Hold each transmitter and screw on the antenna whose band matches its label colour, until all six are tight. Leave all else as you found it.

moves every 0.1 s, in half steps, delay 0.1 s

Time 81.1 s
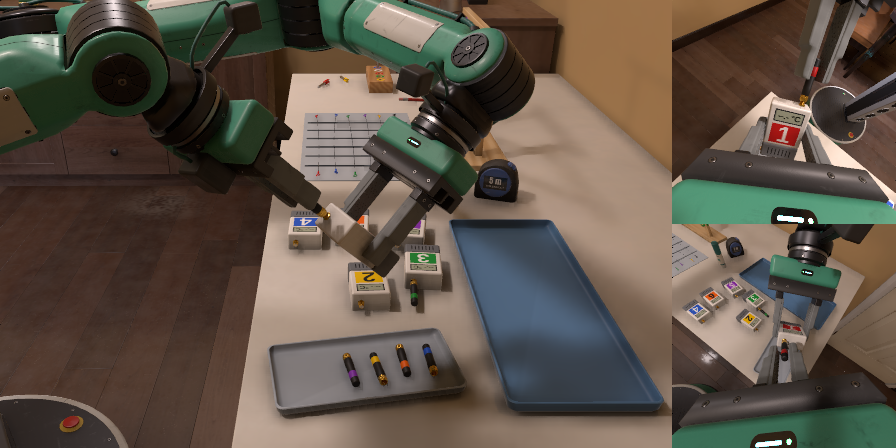C527 R493566399562571534571468437016e371552362 L504580402438570466447494585050e493539502

R498496500426418461500
R498498502428416459500
R496498502428416461500
R496498500428418461500
R496496502428418459500
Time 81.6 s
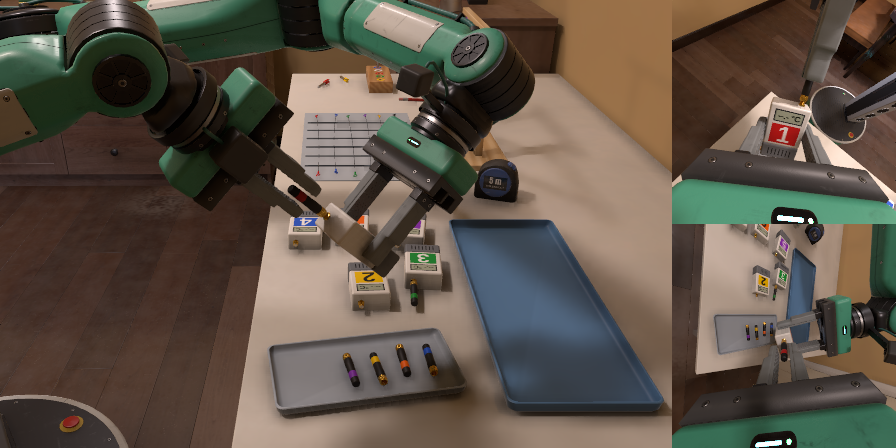C527 R493566399562571534561429537016e371552362 L504580402438570466447494585050e493539502

R496498500443438467500
R496498500473470485500
hold
hold
hold
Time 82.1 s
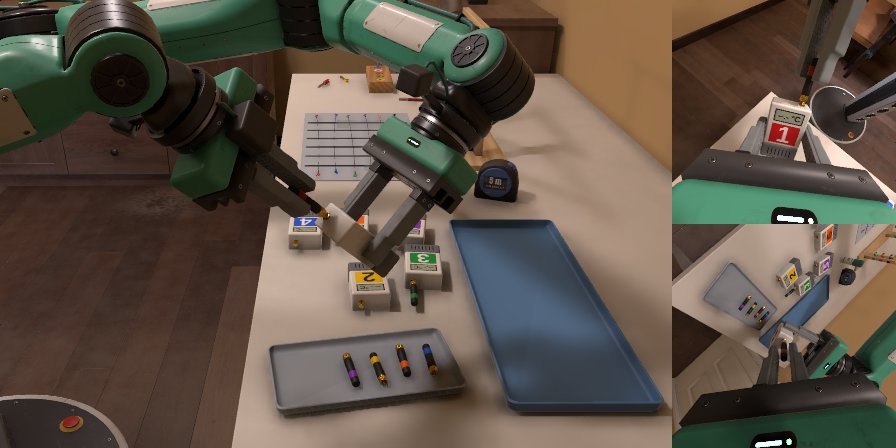C527 R493566399562571534519444581016e371552362 L504580402438570466447494585050e493539502

R496496500500502500484
hold
R498498502500500500500
hold
R496498502518518509500
R496498502547552526500e506510508
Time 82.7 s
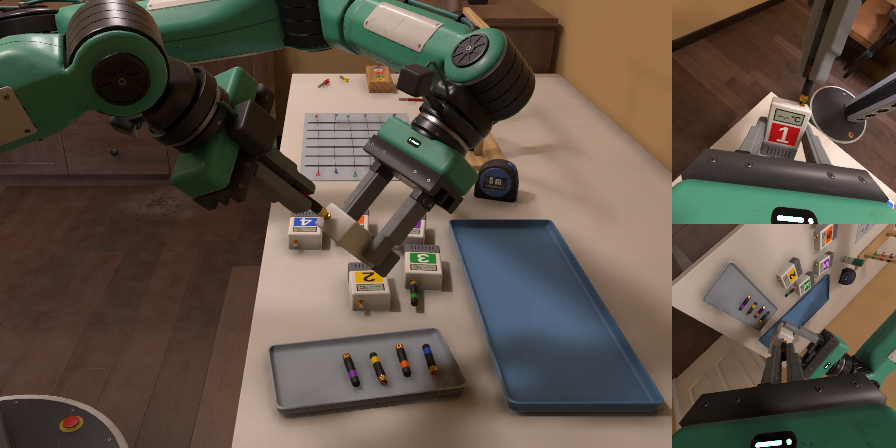C527 R493566399562571534519444581008e371552362 L504580402438570466447494585050e493539502

R496498500566576537500
R498498502572582539500
R496498502572582539500
R496498502572582539500
R496498502572582537500
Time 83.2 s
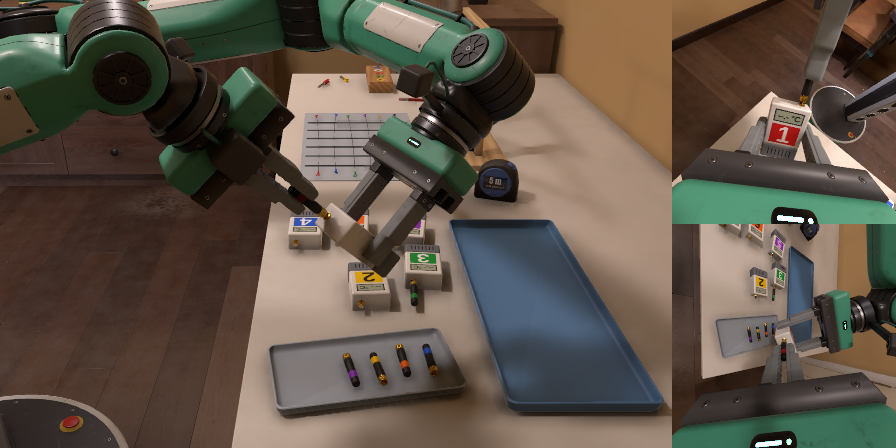C527 R493566399562571534573432509008e371553363 L504580402438571466447494585050e493540502

R498498502574582537500
R498496502574582539500
R498496502572582539500
R496498502572582537500
R496498502572582537500
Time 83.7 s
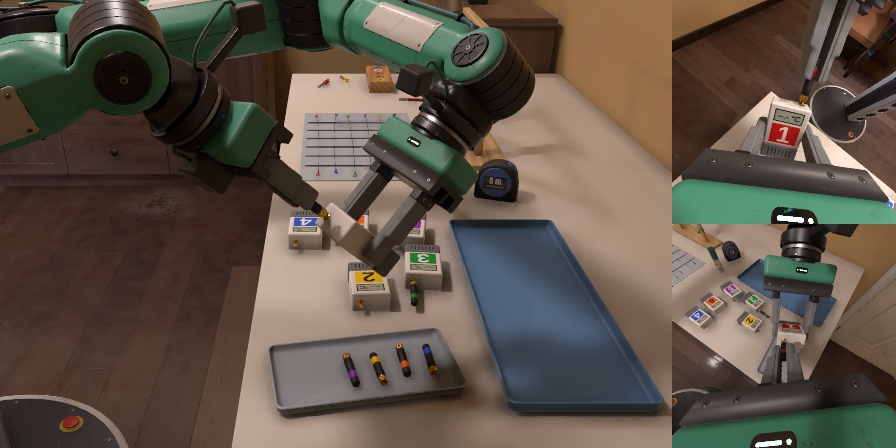C527 R493566399561571534558488420008e371552363 L504580402438571466447494585050e493539502

R496498500572582539500
R498496502572584539500
R498498502572584539500
R498498502572582537500
R496498500572582537500e506508504
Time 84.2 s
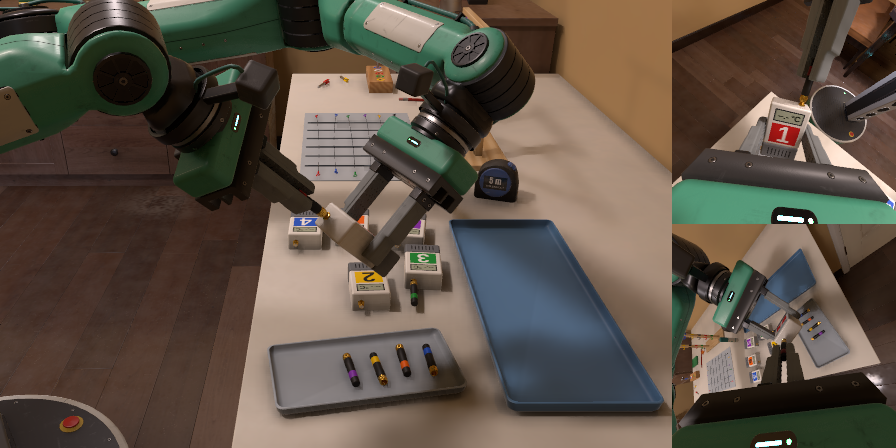C527 R493566399561571534477557421008e371552363 L504580402438571466448495585050e493540502

R496498500572584539500 Le500496490
R498496502572584539500e506504506
R496494502570582539500
R496500502572582539500
R498498500572582539500
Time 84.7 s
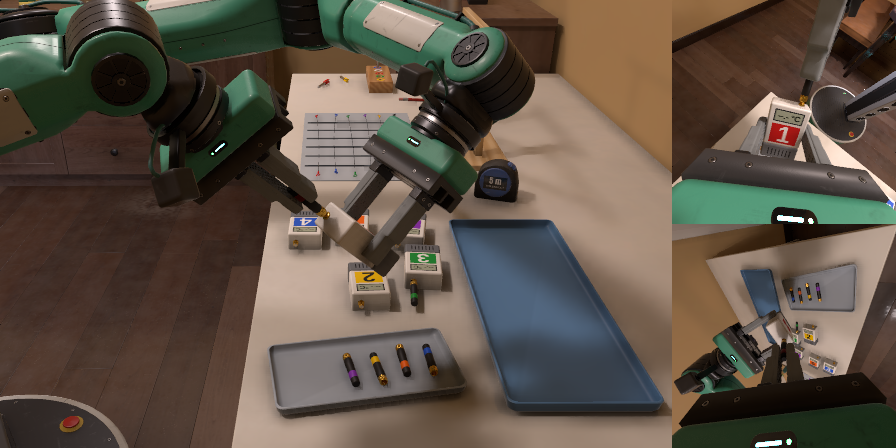C527 R493566399562571534423562512008e371553362 L504580402437570466448495585050e492539502

R498498500572582539500
R496496502572582539500
R496498502557564531510
R498498502525530515508
R498498500506508504500
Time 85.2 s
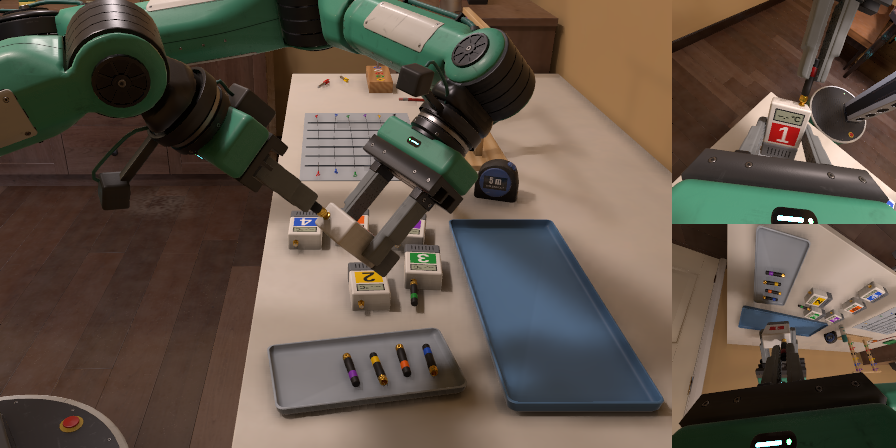C527 R493566399562570534450502586016e371553362 L504580402437570466448494585050e492539502

hold
R496498500482480489500
R496498500453446474500
R496498500434426463500
R496496502428420461500
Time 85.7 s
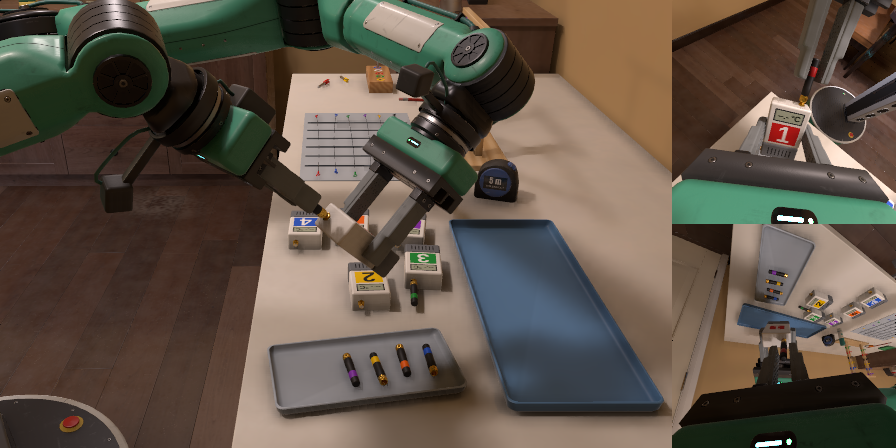C527 R493566398562571534438518576016e371553363 L504580402438570466447494585050e492539502

R496496502428418461500
R496498502428418459500
R496498500428418459500
R496498500428418461500
R496496502426418461500
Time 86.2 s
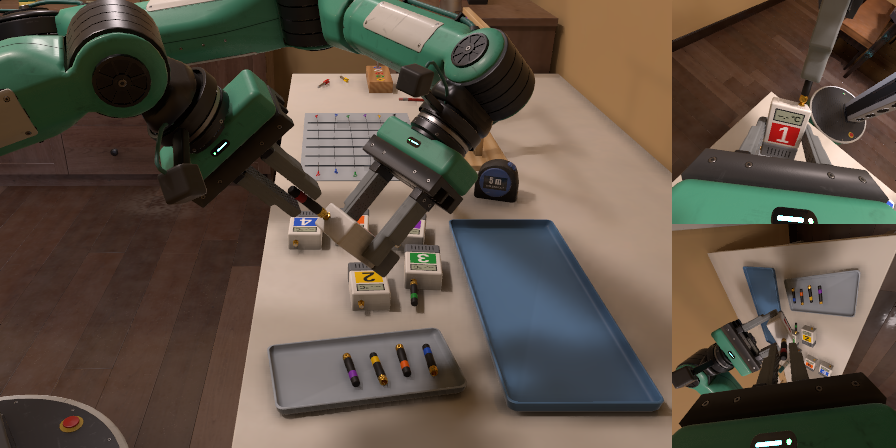C527 R493566399562571534430569485016e371553362 L504580402438570466447494585050e492539502

R498498502426418459500
R498498500428416459500
R496498500428418461500
R496496500428418461500
R496496500428418459500
